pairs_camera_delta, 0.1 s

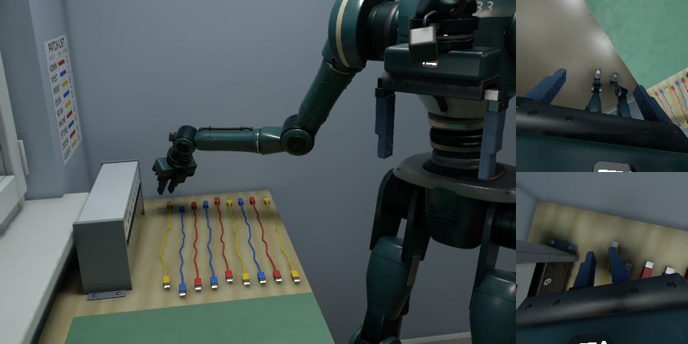R -269 50 1554, -38 65 66, 80 -13 58, 23. L 198 -18 601, 4 94 33, -73 -20 65, 110. Base. Camera 615, -4 -94 -33

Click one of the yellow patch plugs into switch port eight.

R: position x=+0 y=-1 z=+2 rotation rx=-0.9 ry=+8.8 rz=+2.1 | base forward=+0 left=+0 turn_left=+0.0
